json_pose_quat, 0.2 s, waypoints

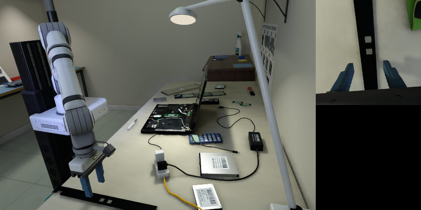R 538 -408 57, 1 -1 -100, 7 -100 1, 54. Base. Camera 962 -798 505, -39 85 -35, 92 39 -9
{"arm": {"position": [0.538, -0.408, 0.057], "rotation": [0.003, 0.999, 0.035, 0.004], "gripper": 0.054}, "base": [0.000, 0.000, 0.000]}

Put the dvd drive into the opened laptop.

{"arm": {"position": [0.539, -0.408, 0.063], "rotation": [0.002, 0.999, 0.035, 0.003]}}
